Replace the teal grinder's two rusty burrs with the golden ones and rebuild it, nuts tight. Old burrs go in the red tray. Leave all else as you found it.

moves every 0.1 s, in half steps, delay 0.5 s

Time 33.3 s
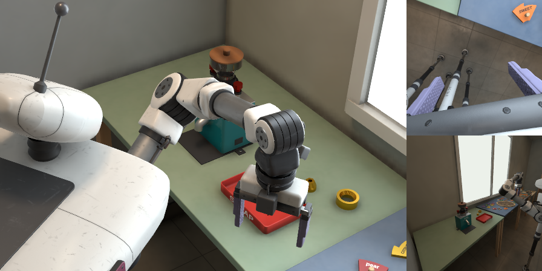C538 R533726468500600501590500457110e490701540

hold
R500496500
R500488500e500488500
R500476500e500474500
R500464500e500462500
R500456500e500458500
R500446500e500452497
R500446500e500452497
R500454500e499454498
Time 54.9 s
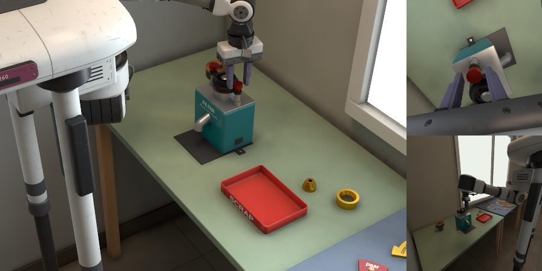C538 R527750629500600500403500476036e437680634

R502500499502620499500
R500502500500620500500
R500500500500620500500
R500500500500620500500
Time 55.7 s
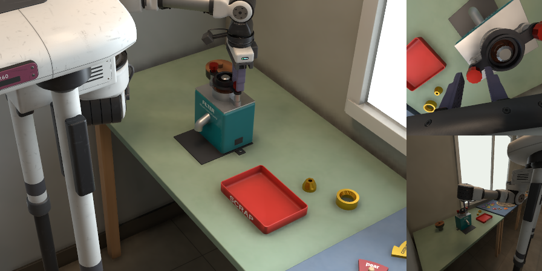C538 R527750629500600500482500598036e437691636

R500500500500620500500
R500500500501620502500
R500502500501620502500e507520502
R500500500500620500500
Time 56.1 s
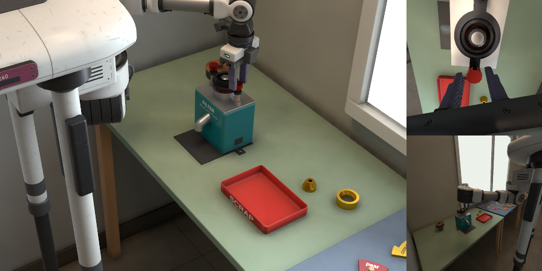C538 R527750629500600500571500570036e437695637

R500500500500620500500
R500500500500620500500
R499500498500612500464
R500500500500576500500
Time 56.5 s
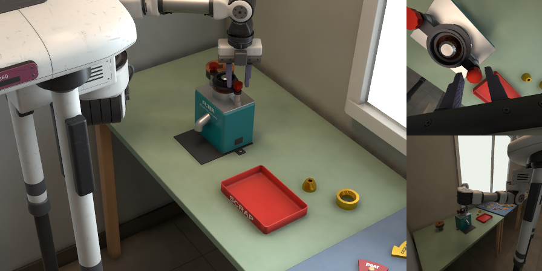C538 R527750629500600500600500491036e437698637

R500500500500534500500
hold
hold
hold
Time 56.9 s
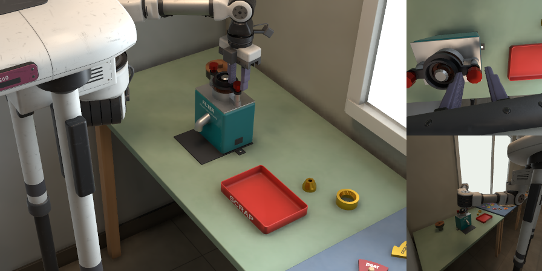C538 R527750629500600500566500425036e437701638

R500500500500500500500
hold
hold
R500500500500452500500
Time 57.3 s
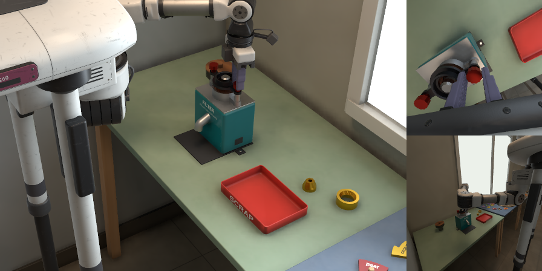C538 R527750629500600500526500403025e437702638

R500500500500404500500
R500500500500382500500
R500500500500380500500
R500500500500380500500e497492500
R500500500500380500500
R500500500500380500500
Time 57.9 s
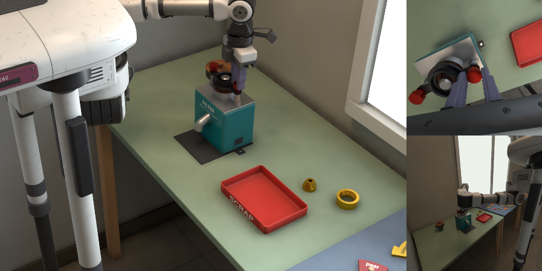C538 R527750629500600500537500407025e437702638

R500500500500380500500
R500500500500380500500
R500500500500380500500
R500500500500380500500
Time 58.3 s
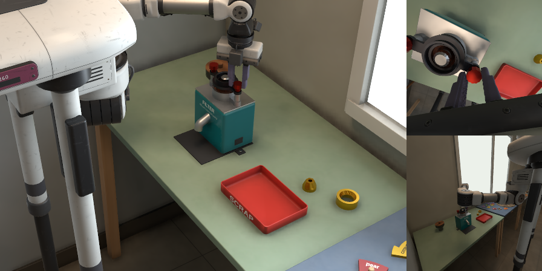C538 R527750629500600500598500478025e437699637

R500500500500380500500
R500500500499380498500
R500500500499380498500
R500500500500380500500
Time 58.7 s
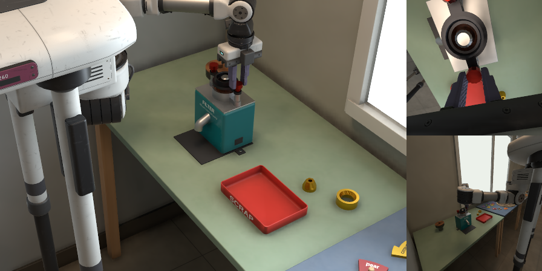C538 R527750629500600500580500560025e437696637

R500500500500380500500
R500500500500380500500
R500500500500380500500
R500500500499380498500
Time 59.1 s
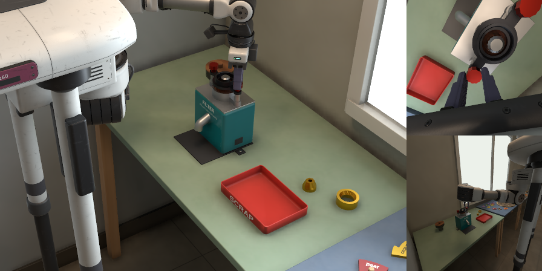C538 R527750629500600500506500600025e437692637

R500500500499380498500
R500500500499380498500e500480494
R500500500499380498500
R500500500499380498500
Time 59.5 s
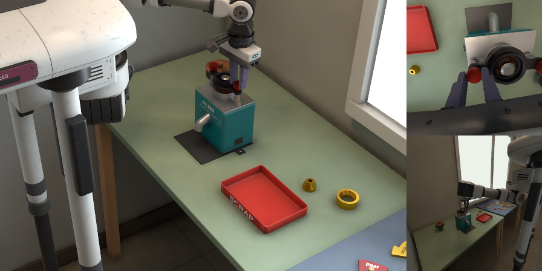C538 R527750629500600500435499576025e437687636

R500500500500386500511
R500500500500424500500
R500500500500466500500
hold
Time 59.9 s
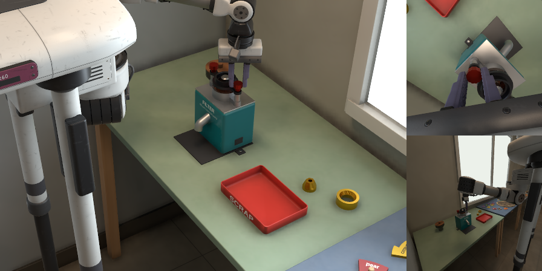C538 R527750629500600500401500489025e437682634

hold
hold
hold
R500500500500548500500
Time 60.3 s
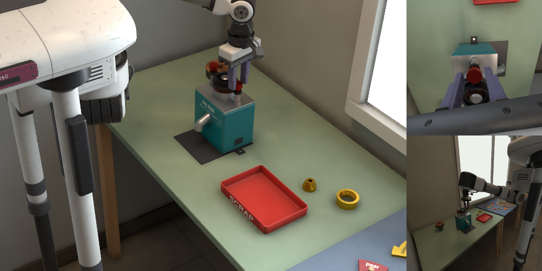C538 R527750629500600500428500430036e438677633

R500500500500596500500
R500500500500618500500e494536511
R500500500502620499500
R500500500500620500500
R500500500500620500500
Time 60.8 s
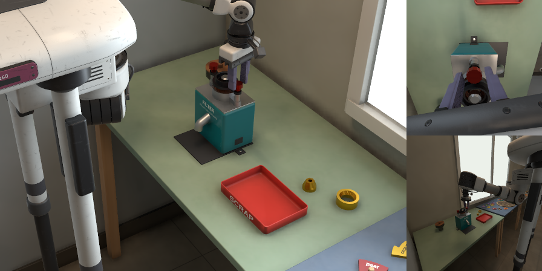C538 R527750629500600500427500431036e438676633

R502500499500620500500
R500500500500620500500
R500500500500620500500
R500500500500620500500
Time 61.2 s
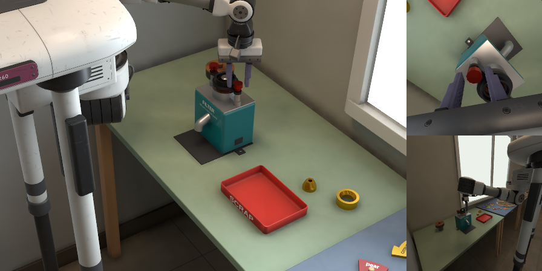C538 R527750629500600500400500509036e437682634

R500500500502620499500e501526504
R500500500502620499500
R500502500500620500500
R500500500501620502500
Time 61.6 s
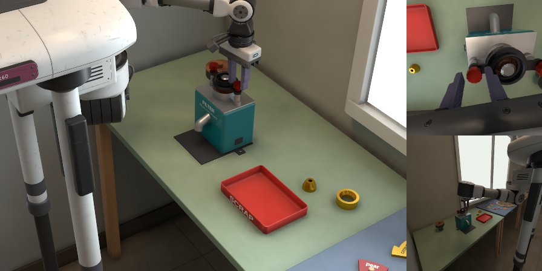C538 R527750629500600500434500575036e437687636

R500500500501620502500
R500500500500620500500
R500500500500620500500
R500500500500620500500e500524503
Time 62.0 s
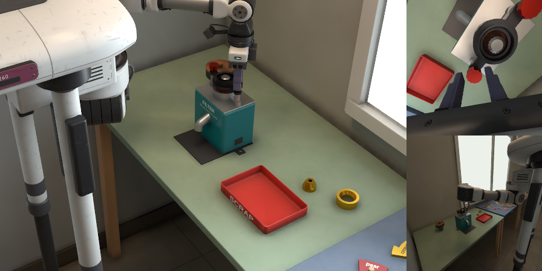C538 R527750629500600500514500599036e436692636

R500500500500620500500
R500502500500620500500
R500500500501620502500
R500500500501620502500
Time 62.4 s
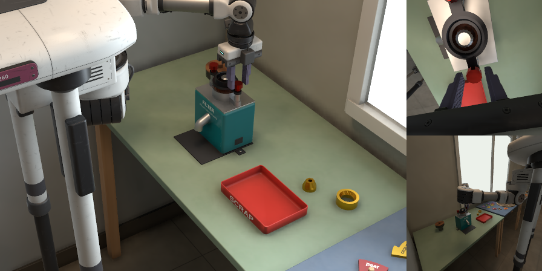C538 R527750629500600500585500553036e437696637

R500500500500620500500
R500500500500612500464
R500500500500574500500
R500500500500534500500
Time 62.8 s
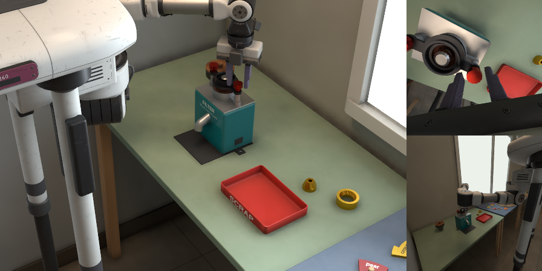C538 R527750629500600500591500459036e437700637

hold
hold
hold
hold
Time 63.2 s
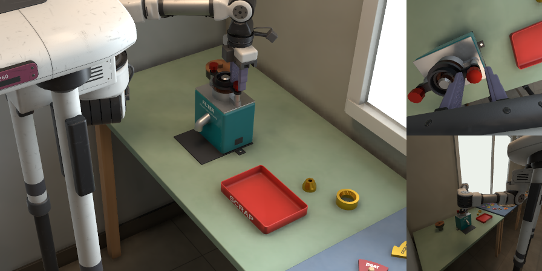C538 R527750629500600500533500406036e437702638

hold
R500500500500452500500
R500500500500404500500
R500500500500382500500
R500500500500380500500e497496500
R500500500500380500500
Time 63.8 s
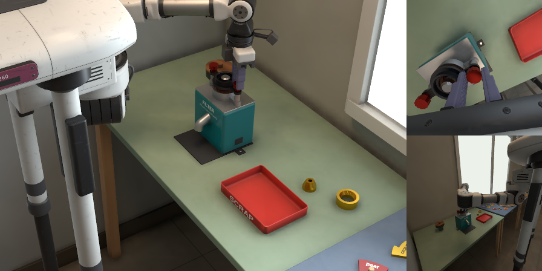C538 R527750629500600500526500403025e437702638

R500500500500380500500
R500500500500380500500
R500500500500380500500
R500500500500380500500
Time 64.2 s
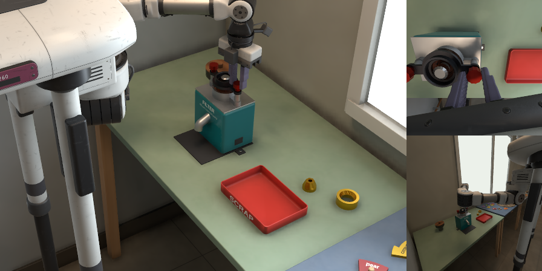C538 R527750629500600500579500439025e437700638

R500500500500380500500
R500500500500380500500
R500500500499380498500
R500500500499380498500
